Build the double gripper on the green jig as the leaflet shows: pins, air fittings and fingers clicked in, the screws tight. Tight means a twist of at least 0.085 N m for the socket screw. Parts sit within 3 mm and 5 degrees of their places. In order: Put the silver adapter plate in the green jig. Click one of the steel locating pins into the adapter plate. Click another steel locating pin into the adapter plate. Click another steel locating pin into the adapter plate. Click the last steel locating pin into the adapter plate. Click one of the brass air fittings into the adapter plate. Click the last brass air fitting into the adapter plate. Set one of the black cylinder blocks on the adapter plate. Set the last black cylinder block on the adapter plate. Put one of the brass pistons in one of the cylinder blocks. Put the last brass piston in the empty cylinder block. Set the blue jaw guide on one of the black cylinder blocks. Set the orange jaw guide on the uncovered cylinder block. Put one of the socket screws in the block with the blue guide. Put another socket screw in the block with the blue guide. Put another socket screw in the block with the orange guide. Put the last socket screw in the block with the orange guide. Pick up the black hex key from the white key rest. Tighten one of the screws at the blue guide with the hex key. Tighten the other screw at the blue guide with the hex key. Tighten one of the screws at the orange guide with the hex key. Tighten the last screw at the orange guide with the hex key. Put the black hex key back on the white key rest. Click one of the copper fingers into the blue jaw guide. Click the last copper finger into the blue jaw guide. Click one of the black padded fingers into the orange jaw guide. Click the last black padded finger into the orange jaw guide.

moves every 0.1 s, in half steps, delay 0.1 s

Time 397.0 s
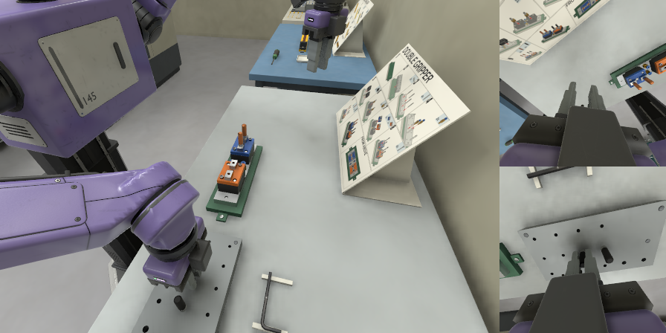C543 R473609293500600500476500403012e405520256 L544559408500600500415500447027e475488453

R500456500
R501434503
R503424510
R507426531e503470510
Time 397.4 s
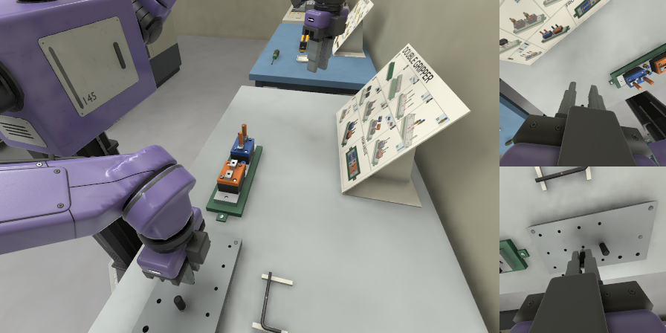C543 R473599294500600500476500403012e403517257 L544559408500600500415500447027e475488453

R514434557e527464519
R522452591e556458531
R527466614
R532476629
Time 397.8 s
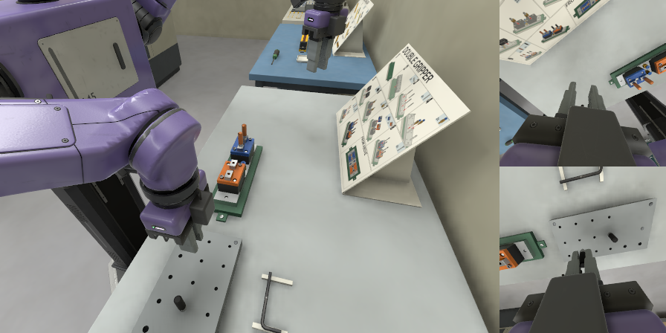C543 R476590306500600500476500403012e410510261 L544559408500600500415500447027e475488453

R533480634
R532480636e591460575
R532482636e587470578
R532482636e582476585
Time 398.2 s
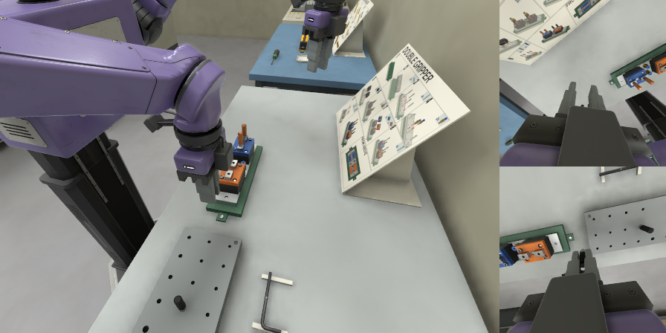C543 R481587326499600499476499403012e422503271 L544559408500600500415500447027e475488453

R533482634e576478591
R532482629e568484590
R528486619e558490586
R522504595e548502569
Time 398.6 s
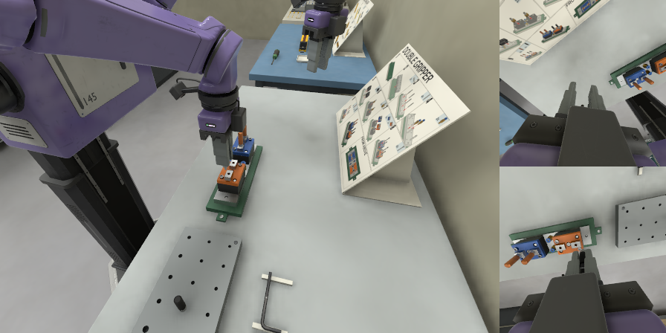C543 R487584348499600499476499403012e436499286 L545559408500600500415500447027e475488453

R516524567
R509536536
R505538515
R503526503
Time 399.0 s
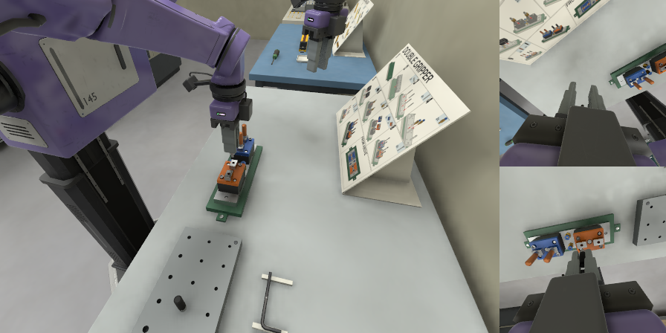C543 R489588359499600500476500403012e444501297 L545559408500600500415500447027e475488453

R500514500
hold
hold
hold
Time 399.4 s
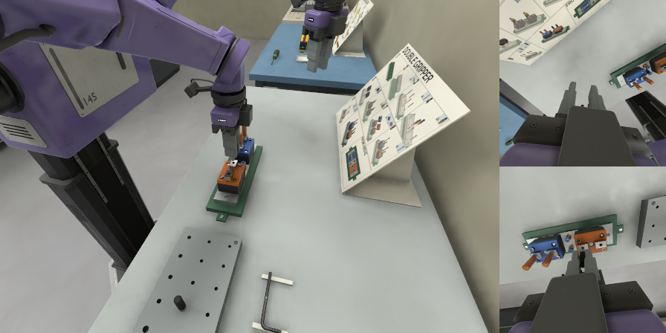C543 R489590360500600500476500403012e445501297 L544559408500600500415500447027e475488453

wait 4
R500504500
R500510500499498497500
R500514500
R500516500
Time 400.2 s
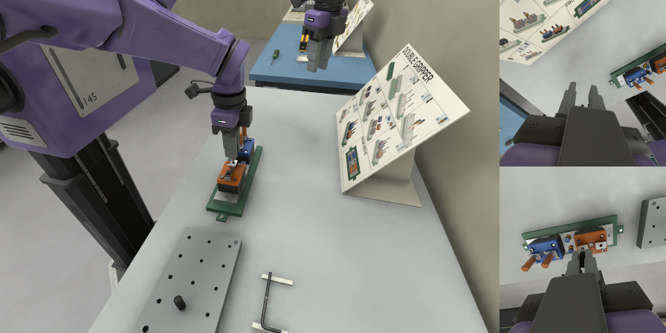C543 R489591359500600500476500403012e445502297 L544559408500600500415500447027e475488453

R500518500
R500522500
R500522500
R500520500e509514499
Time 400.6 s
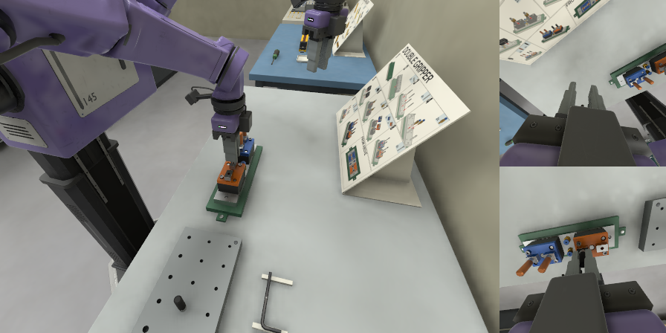C543 R489594360501600500476500403012e446503298 L544559408500600500415500447027e475488453

R500520500
hold
R500510500
R500504500
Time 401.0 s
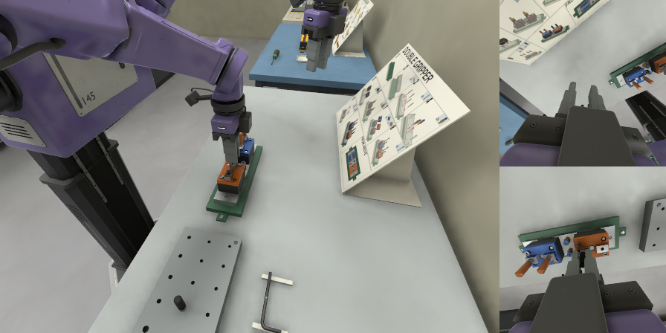C543 R489595359501600500476500403012e446503297 L544559408500600500415500447027e475488453

R500498500
R500494500
hold
hold
hold
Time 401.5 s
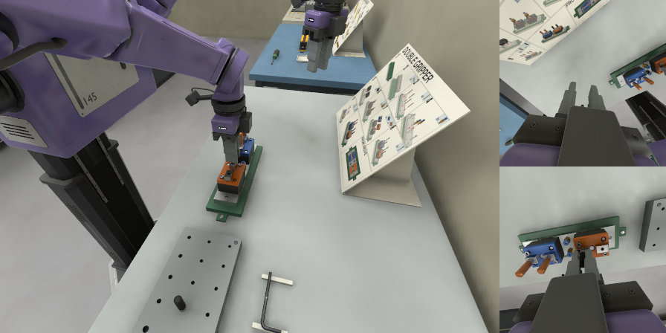C543 R489595359501600500476500403012e446503297 L545559408500600500415500447027e475488453

R500496500
R500498500500502500511
hold
hold
hold
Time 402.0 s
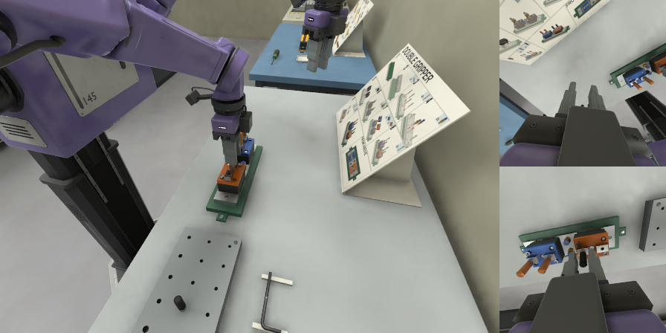C543 R489594360501600500476500403023e446503297 L544559408500600500415500447027e475488453

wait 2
R498478499
R499456497
R496432488e474474483
R492426471499498502504e465474469
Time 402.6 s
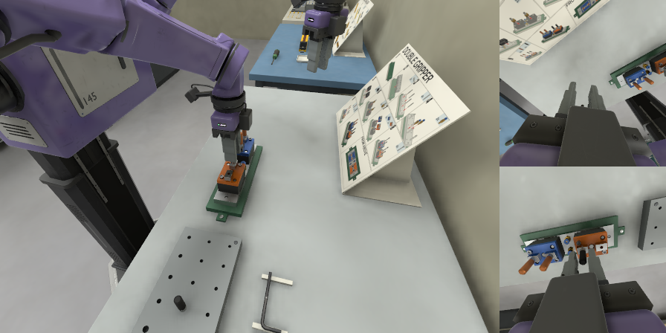C543 R489590359501600500476500403023e444500296 L545559408500600500415500447027e475488453

R484440438e453482445
R478464409e443490428
R473484386e434502413
R469494373e424510409
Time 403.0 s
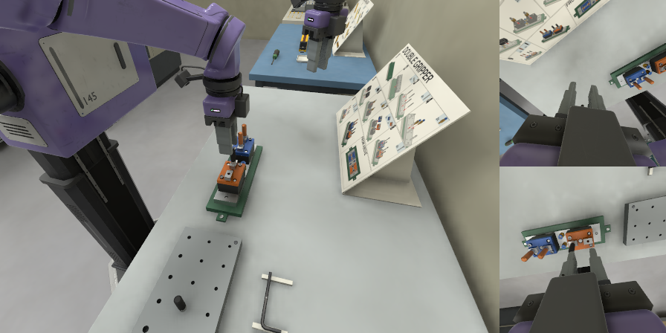C543 R487581351501600500476500403027e437498289 L544559408500600499415500447027e475488453

R467500368e418518409
R467502368e414526414
R467502368e412532419
R468502369e409538427
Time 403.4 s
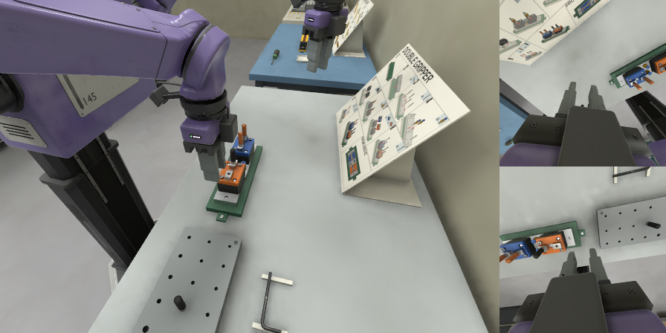C543 R482580329501600500476500403027e424500274 L544559408500600500415500447027e475488453

R467502366e408542435
R467502366e406546443
R467502366e408552450
R467504373
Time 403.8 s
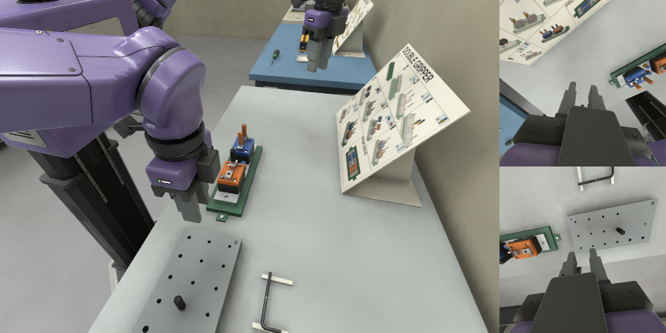C543 R477580307501600500476501403027e408508262 L544559408500600500415500447027e475488453

R472518387
R477534407
R486556438
R493570465
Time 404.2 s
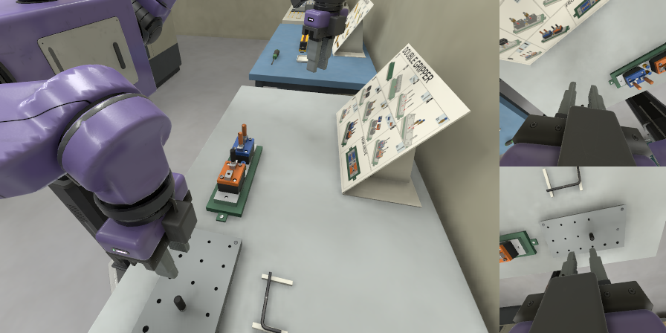C543 R472582287501600501476501403027e395517256 L544559408500600500415500447027e475488453

R495580485
R498584495e510524496
R498584499500500500500e515526495
R500580500e518518499
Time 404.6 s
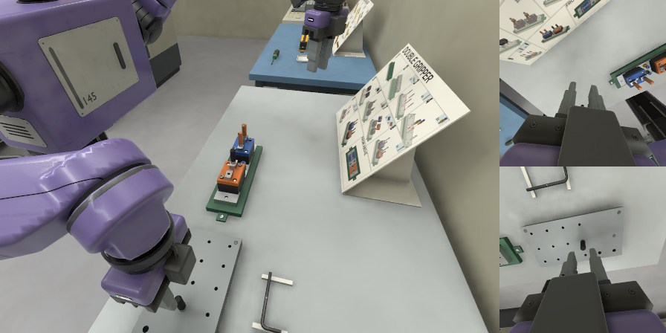C543 R471597283500600500477500403027e395522254 L544559408500600500415500447027e475488453

R500564500e515512500
R500548500e511508500
R500526500e505510498
Re503504499
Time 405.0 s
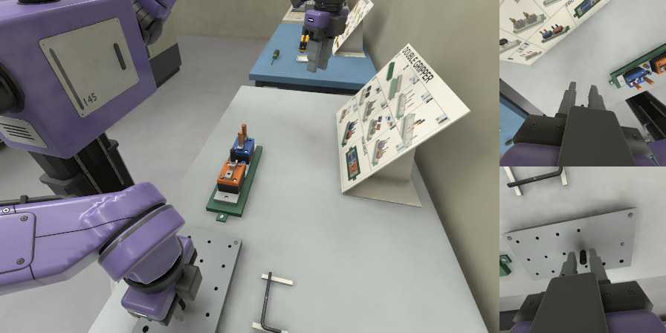C543 R471607283500600500476500403027e397524254 L544559408500600500415500447027e475488453

hold
R500502500500500500473
hold
R500500500
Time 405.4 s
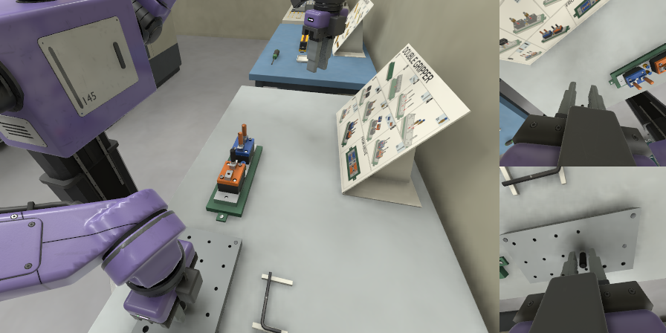C543 R471609283500600500476500403012e398524254 L544559408500600500415500447027e475488453

hold
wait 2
R500480500
R501458503
R503438510
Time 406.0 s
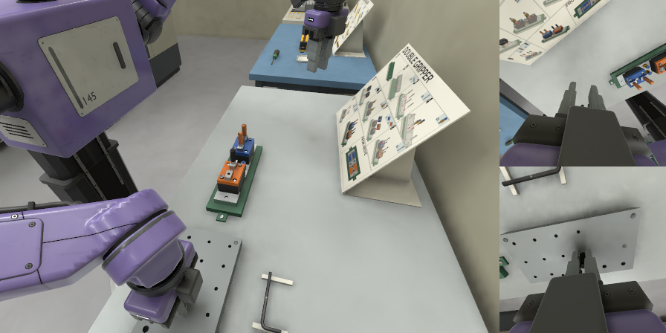C543 R471608283500600500476500403012e398524254 L544559408500600500415500447027e475488453

R504430521
R512436550
R520448579e546458519
R526462607e569452527
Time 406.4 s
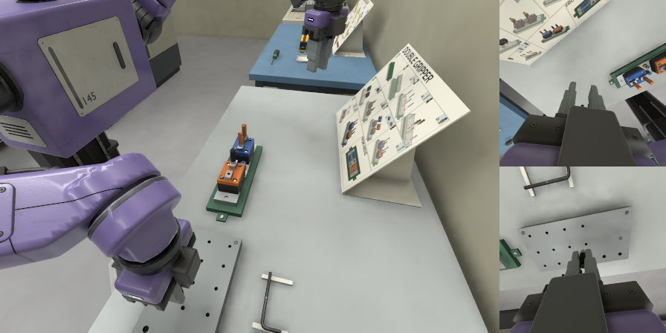C543 R472597286500600500476500403012e397520255 L544559408500600500415500447027e475488453

R529470621e580450536
R531472627e587446548
R532474629e588450555
R532474629e586454560
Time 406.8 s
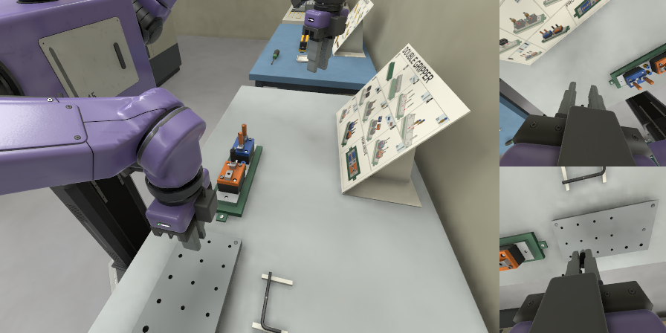C543 R477591305500600499476499403012e410511261 L545559408500600500415500447027e475488453

R532474629e587460569
R532474631e582462576
R532474629e578468581
R529478621e568474579
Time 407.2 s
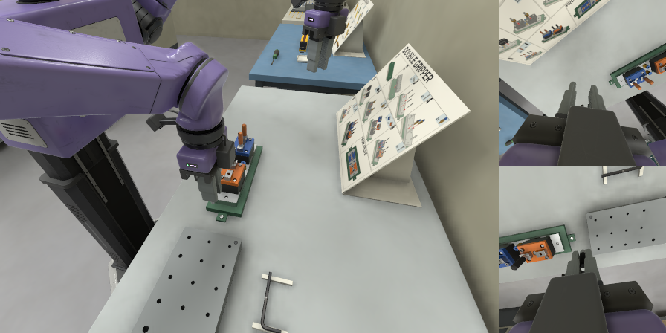C543 R482587327500600499476499403012e425503273 L544559408500600500415500447027e475488453

R526482607e559482573
R520502584e548494558
R516522558e539506542
R509536532e528514522
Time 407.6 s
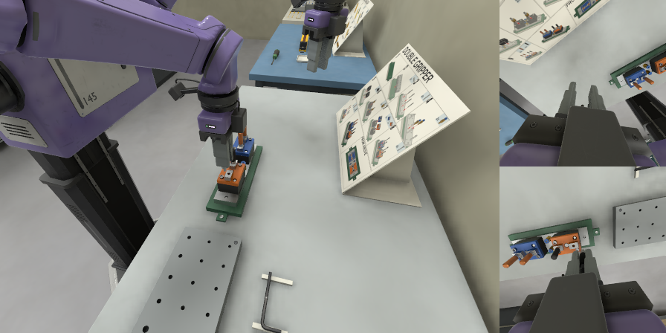C543 R486584346499600499476499403012e436500286 L545559408500600500415500447027e475488453

R504536512
R501524503
hold
hold
